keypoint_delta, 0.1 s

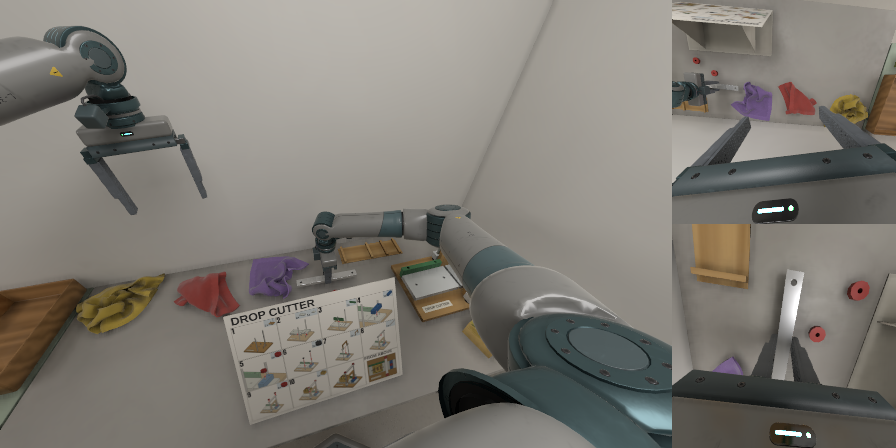R -32 709 525, 0 100 0, 23 0 -97, 25. L -377 285 423, 0 100 0, -89 0 -46, 128. Base. Camera 1570, 0 65 76, 100 0 0

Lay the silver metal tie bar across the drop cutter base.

R547459500508500488492500512 L500500500501500500501500500 B500500500
